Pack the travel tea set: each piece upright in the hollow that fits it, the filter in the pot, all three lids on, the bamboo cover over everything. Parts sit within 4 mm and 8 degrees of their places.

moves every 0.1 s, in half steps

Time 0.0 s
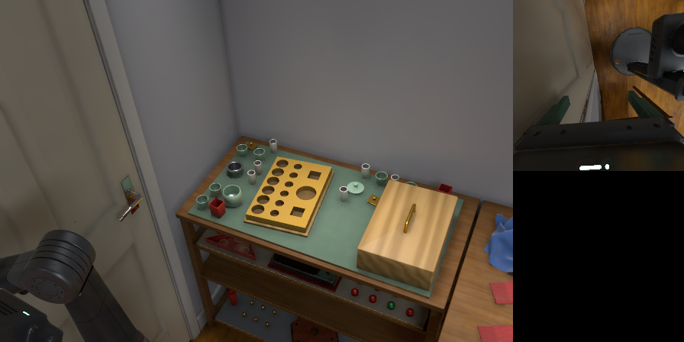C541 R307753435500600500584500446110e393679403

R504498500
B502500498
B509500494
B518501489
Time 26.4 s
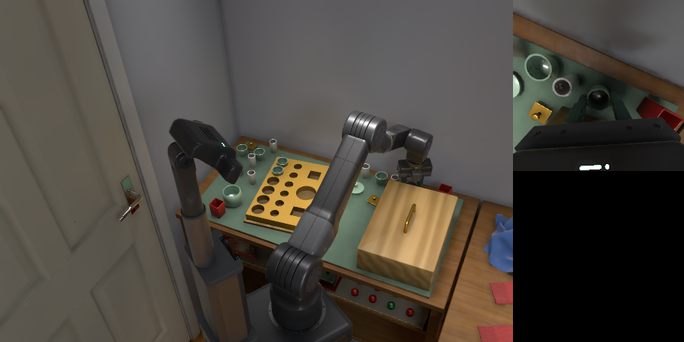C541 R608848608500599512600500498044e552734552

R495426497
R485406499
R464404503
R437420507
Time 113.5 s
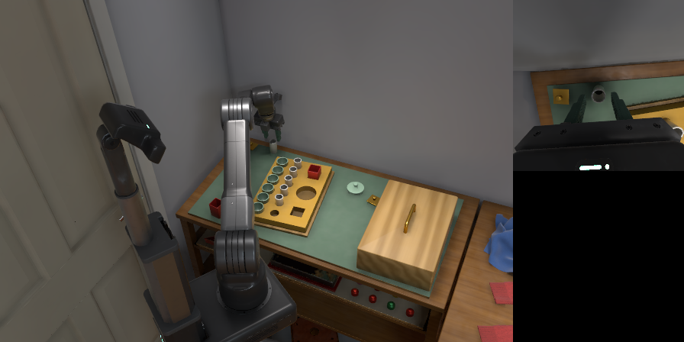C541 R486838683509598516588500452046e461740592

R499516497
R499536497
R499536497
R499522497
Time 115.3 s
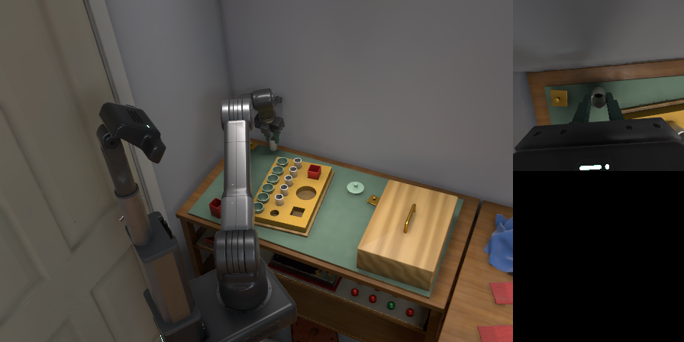C541 R486839683508598516588501452028e461740592

R499410461
R499422434
R499444413
R498464399
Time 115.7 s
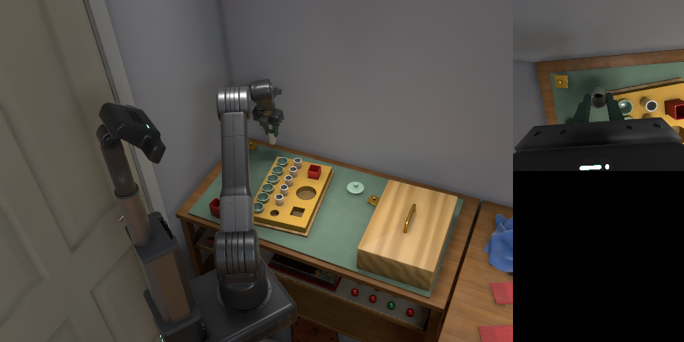C541 R485823670508598516588500452028e461722581

R497480392
R498490390
R497496392
R497498392
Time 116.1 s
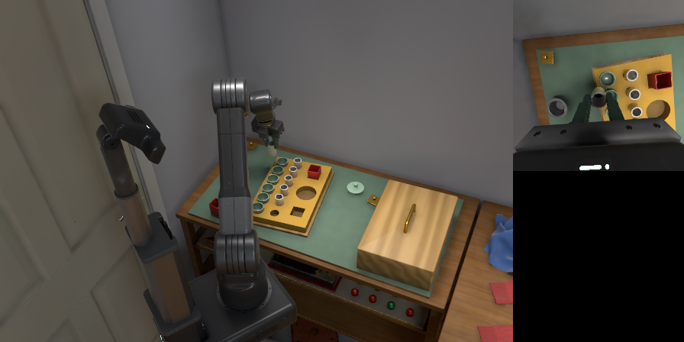C541 R485821650508598516588500452028e461706567

R498498390
R498498390
R498500390
R499500393
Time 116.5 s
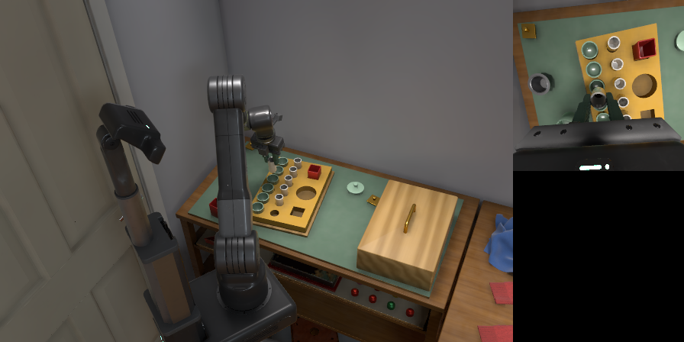C541 R484821626509598516588500452028e460696554

R499498393498500499500
R498500390
R497502392
R499504402
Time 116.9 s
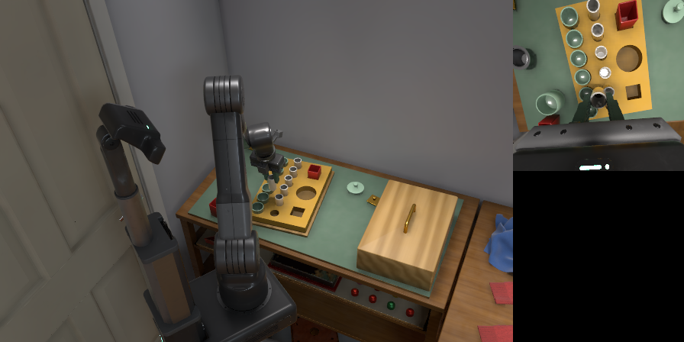C541 R483821600509598516588500452028e460688541

R500506416
R500508441
R500508466
R501508482
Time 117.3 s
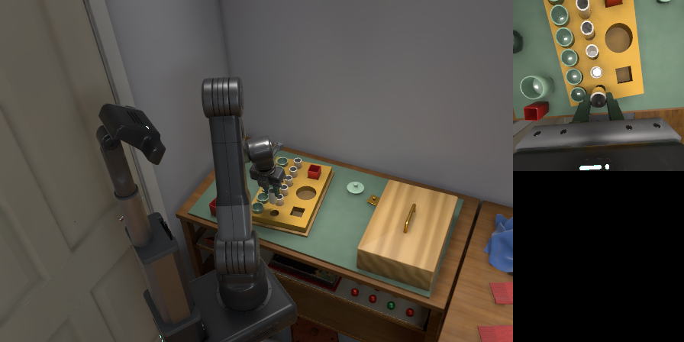C541 R483823587509598515588500452028e460686535

R500506491
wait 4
R501500498
hold
R501500498
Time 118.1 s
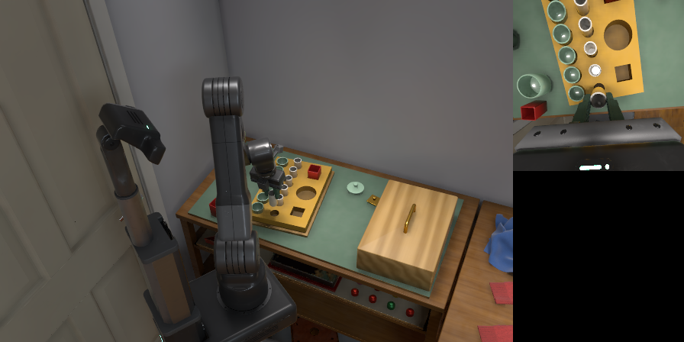C541 R483824586509598515588500452028e460686536

R501500498
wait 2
R501518498
R501538498
R502546501
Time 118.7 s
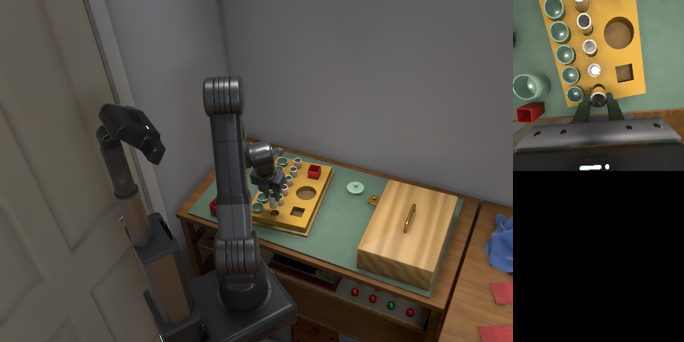C541 R483828586509598515588499452028e460688540

R500542500
R501534498
R501526498
R501524498
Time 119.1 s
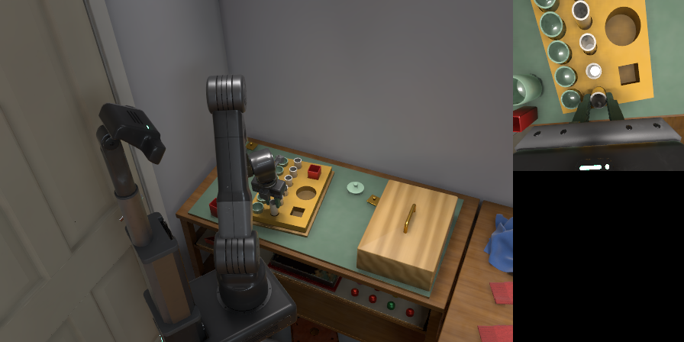C541 R483836586509598515588499452028e461693549

R499526497
R500522496
R501514498
R501506498
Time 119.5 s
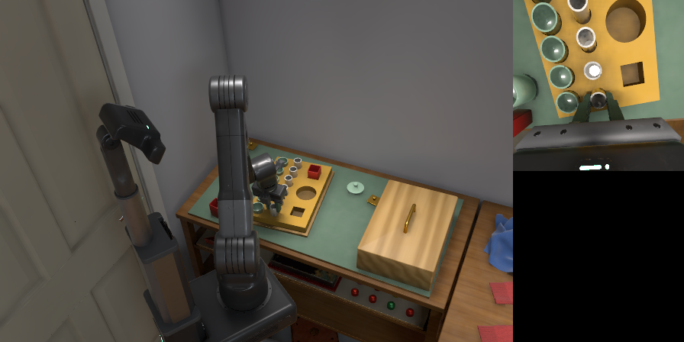C541 R483841586509598515588499452028e462696554

hold
hold
R501500498500500500525
hold
hold
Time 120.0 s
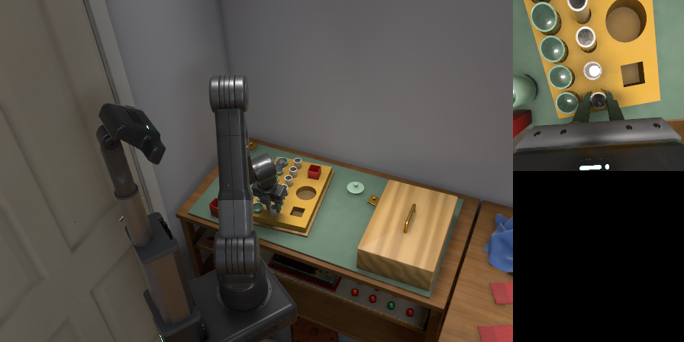C541 R483841586509598515588500452028e462696554

hold
hold
hold
R501494498
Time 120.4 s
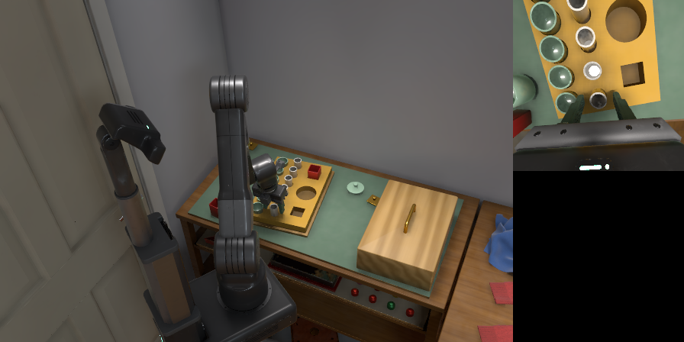C541 R483841586509598515588499452053e462696555

R500474500
R495456502
R476452514497500501500
R454460530494500503500
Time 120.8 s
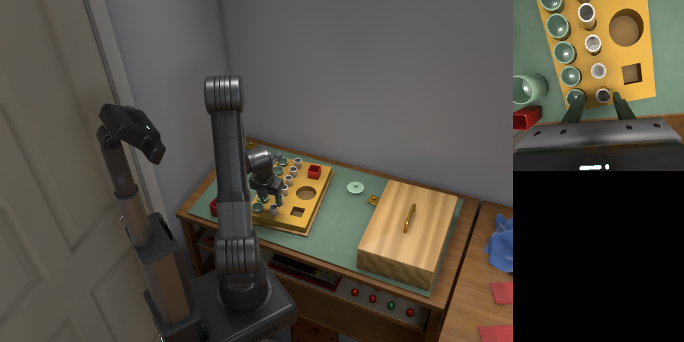C541 R480833589508599514588499452053e459691547

R432478545493500505500
R421492553492500507500
R417498557490500506500
R417500557490500506500
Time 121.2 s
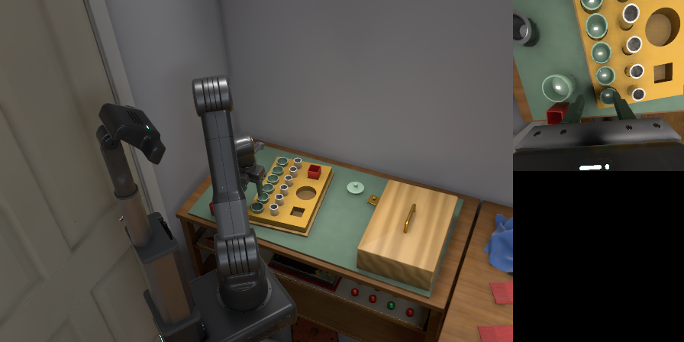C541 R463831601505600507588499452053e451693549

R417502557490500506500
R419504556492500507500
R434514546493500505500
R452526533495500504500
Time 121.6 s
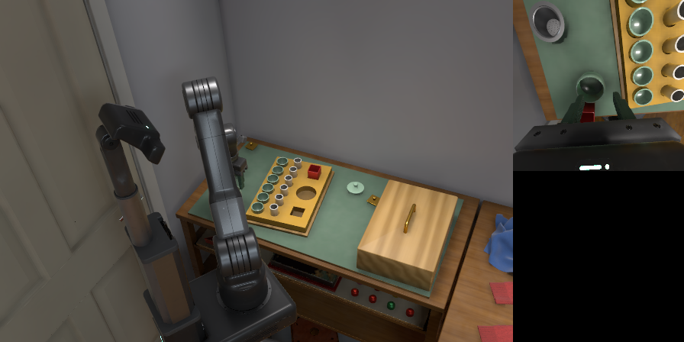C541 R447834612501600501588499452053e443699556

R472528519498500504500
R489524508
R497516501
R501510498
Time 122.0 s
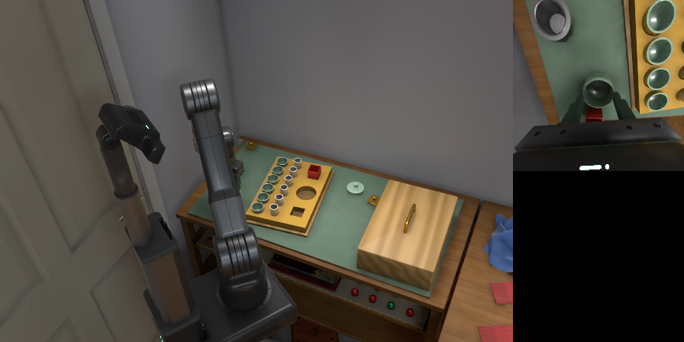C541 R444838614500600500588500452053e441703561

hold
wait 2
R501498498500500500533
hold
hold
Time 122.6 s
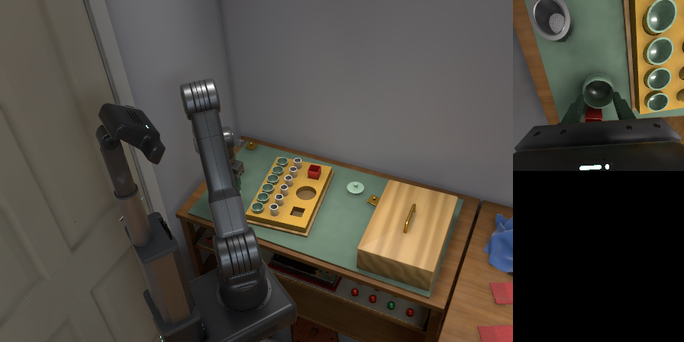C541 R444839614500600500588500452054e441703562

hold
hold
hold
R501508498
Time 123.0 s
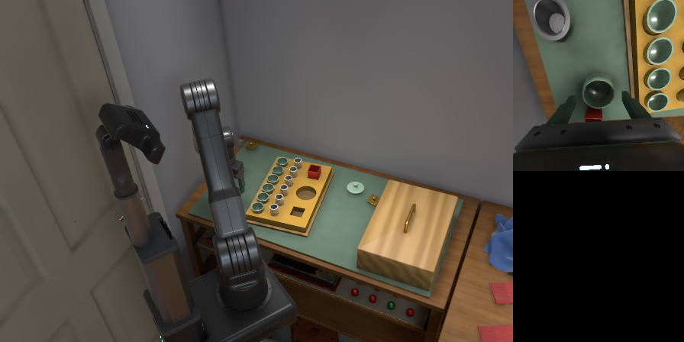C541 R444838614500600500588500452086e441703562

R499524497
R499536497
R501538498
R501530498
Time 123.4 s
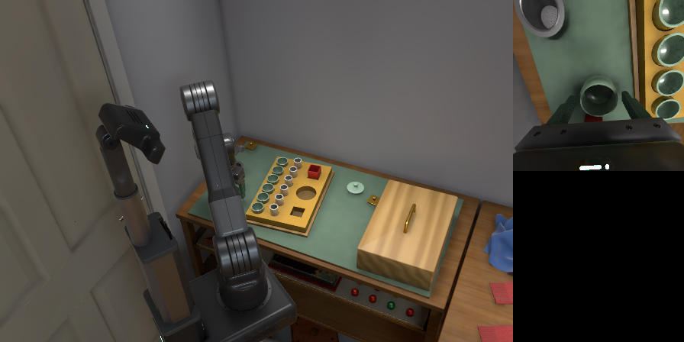C541 R444846614500600500588500452086e440707566

R501520498
R501510498
hold
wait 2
R501500498500500500476
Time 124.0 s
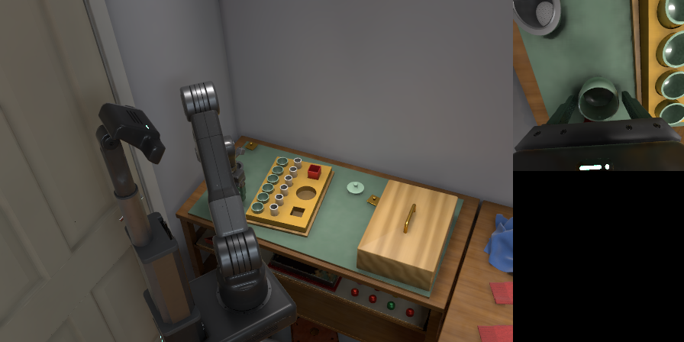C541 R444848614500600500588500452086e439709568

hold
hold
hold
hold
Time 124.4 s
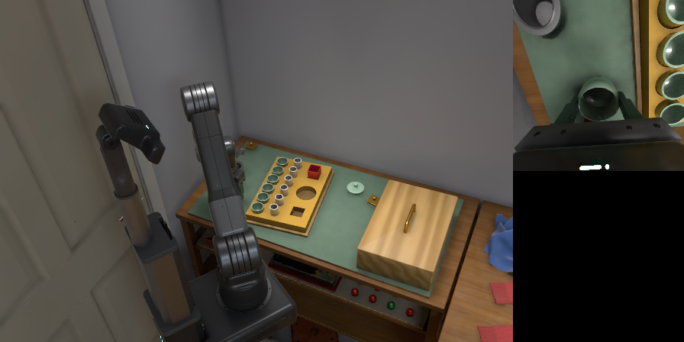C541 R444848614500600500588500452068e439709568

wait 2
R501498498500500500493
R501484498
R501458498
R508432498
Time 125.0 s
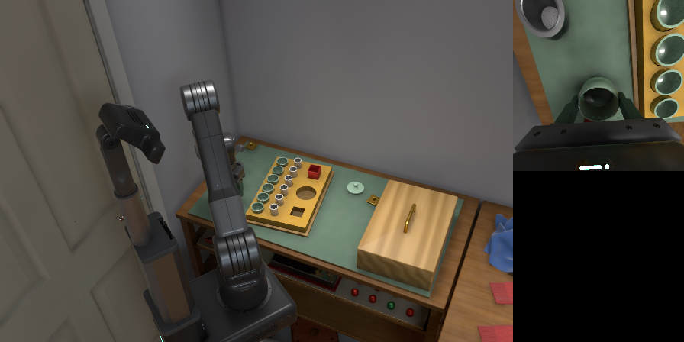C541 R445843614500600500588500452068e440707565

R520414497
R543416496500500500504
R569432494
R588454493
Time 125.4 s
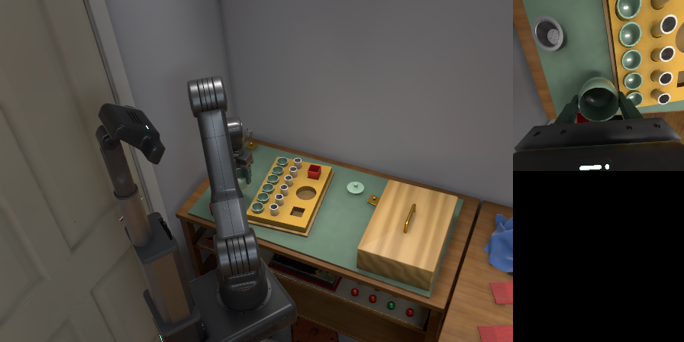C541 R456827613500600500588500452068e447697555

R597472493
R601484493
R604492493
R603498490
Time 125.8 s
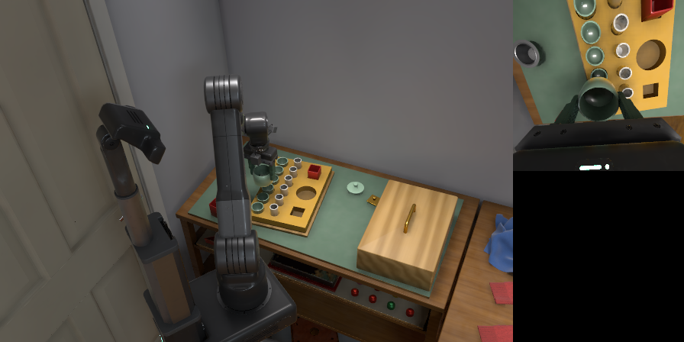C541 R478824612500600500588501452068e458695553

R603500490
R602498492
R602500492
R596502491
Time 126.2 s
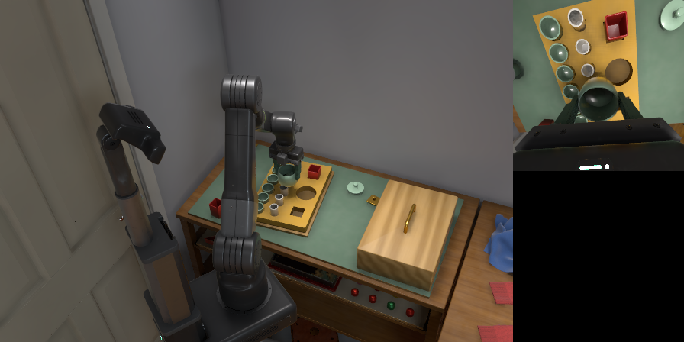C541 R500824610499600500588501452068e470697554

R583502493
R562500495
R539502496
R521500495
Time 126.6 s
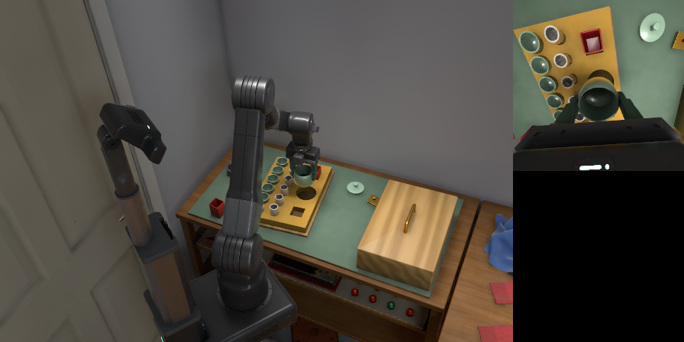C541 R512825609500600500588500452068e477699555

R511500497
R506500497
hold
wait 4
R497498496
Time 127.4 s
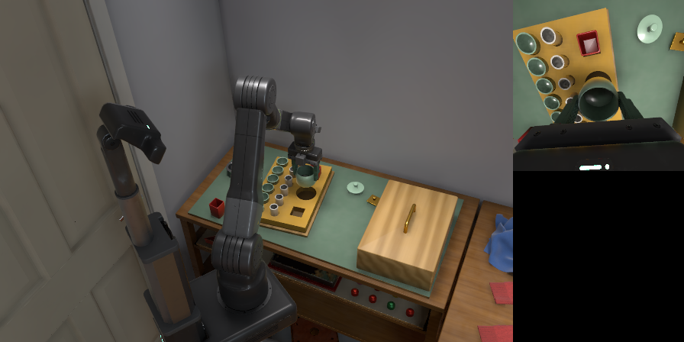C541 R513826609500600500588500452068e478699555

hold
hold
R498496499
hold
R499500497
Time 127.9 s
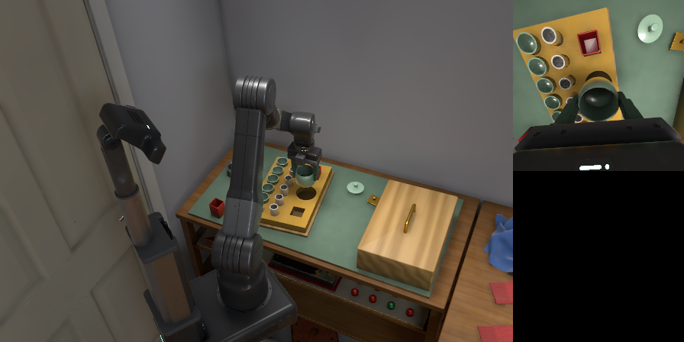C541 R513825609500600500588500452068e478699555

R499518497
R499538497
R499548497
R499548497
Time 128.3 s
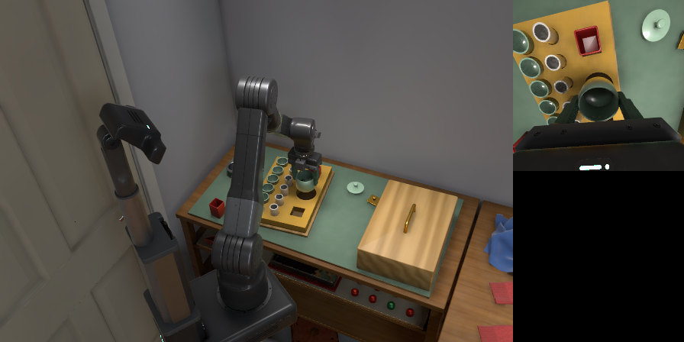C541 R513831609500600500588500452068e480703560

R499538497
R499526497
R499524497
R499528497
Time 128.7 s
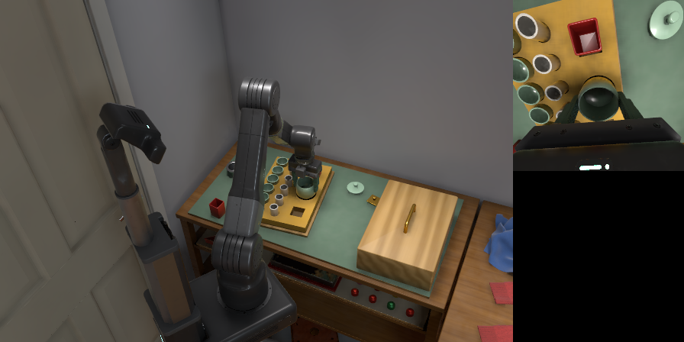C541 R513840609500600500588500452068e481707564

R501524498
R500514500
hold
hold
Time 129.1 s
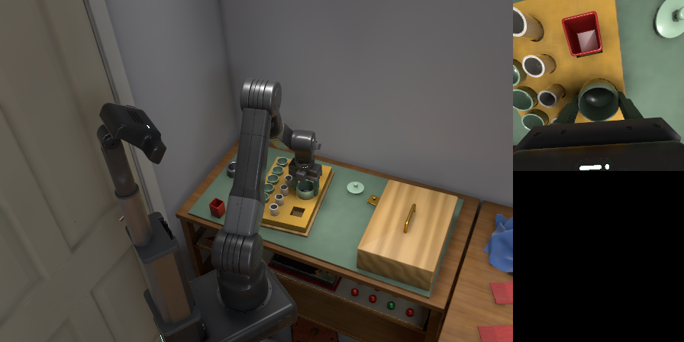C541 R513844609500600500588500452068e482709566

hold
R499498497500500500514
R499498497500500500512
hold
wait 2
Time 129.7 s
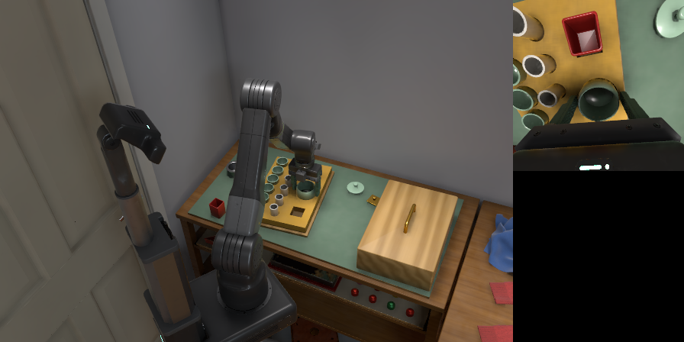C541 R513844609500600500588500452080e482709566

hold
R499484497
R499456497
R488436496
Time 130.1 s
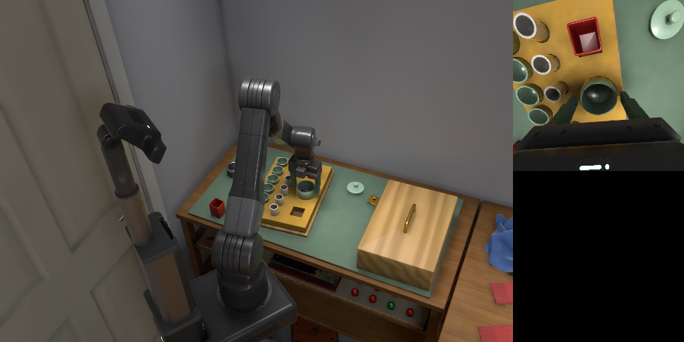C541 R513838609500600500588500452080e481707564

R469430494
R441442491500502500500
R416462487500504500500
R399480484500504500500
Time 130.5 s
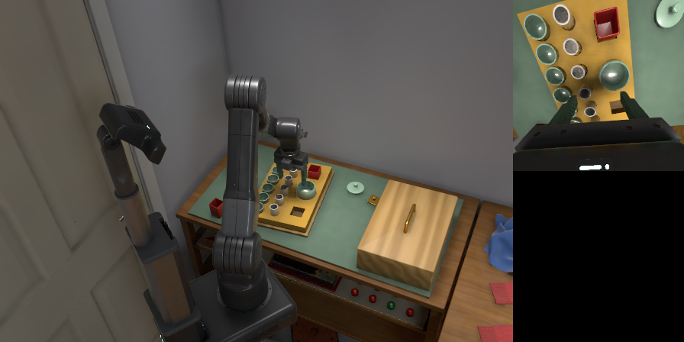C541 R498828607500600500587500450080e472698556

R392492485500506500500
R392498485499506502500
R393498483499504502500
R395498484499504502500
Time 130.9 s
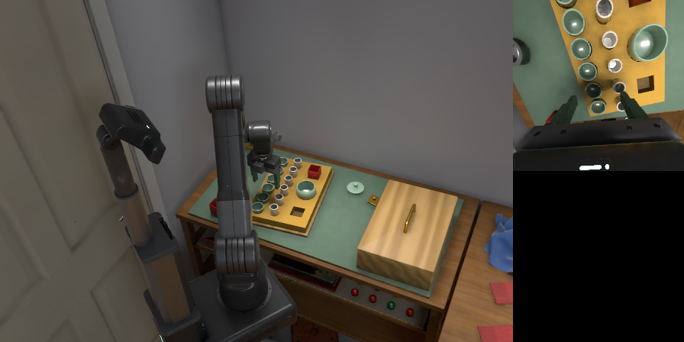C541 R475827604500600500585500447080e460695552

R394498486502504501500
R392500485502504501500
R392500485499506502500
R394502486499506502500
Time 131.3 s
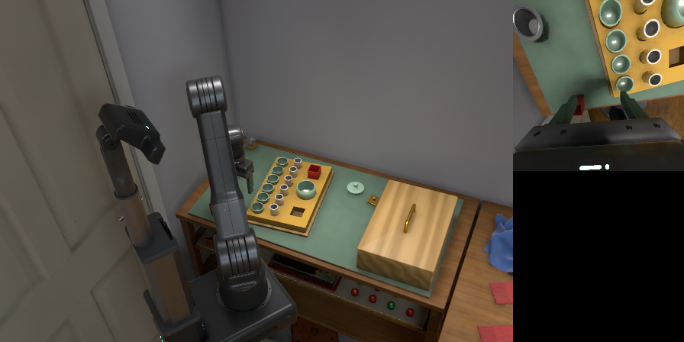C541 R451828602501600500582499443080e447693549

R394506486
R406518485501504503500
R426536490
R451542494499502502500
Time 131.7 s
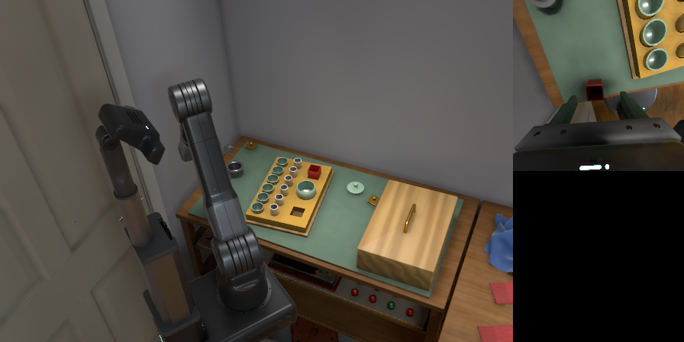C541 R433833600500600500581500442080e436695549

R477534497
R495522497
R499514497
hold
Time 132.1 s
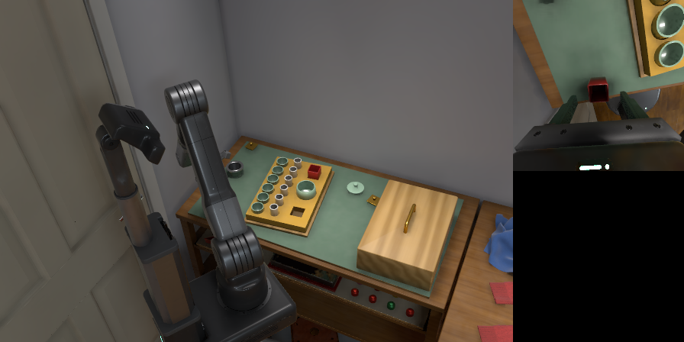C541 R431838599500600500581500441080e433699553

R500502500
hold
hold
R503498499
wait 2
R503498499
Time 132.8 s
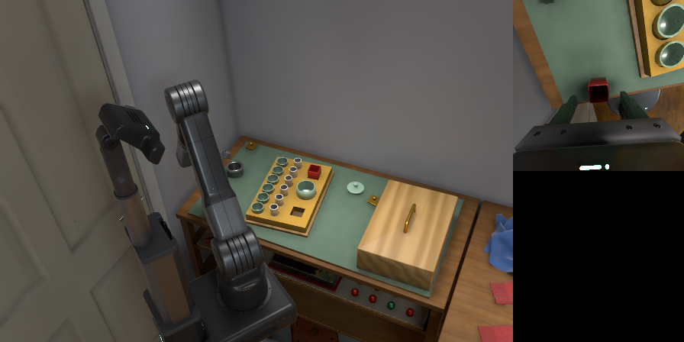C541 R431838599500600500581500441080e433699553

R504498500
hold
R501500498
R501500498
R501502498500500500478
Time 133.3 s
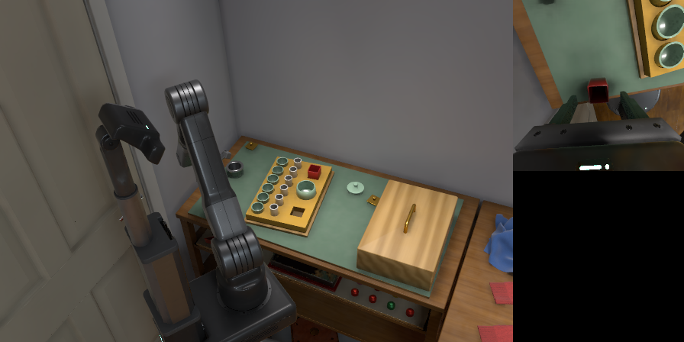C541 R431838600500600500581500441080e433699553

R501514498
R501528498
R501534498
R501530498
